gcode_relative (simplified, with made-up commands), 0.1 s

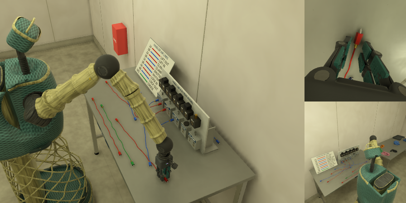R 629 -646 25, -1 -1 -100, -98 -19 1, 28. Base. Camera 179 -1623 1368, 29 73 -61, 93 -37 0

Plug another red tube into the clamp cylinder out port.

G91 G1 X-0.1 Y-0.1 Z-1.5
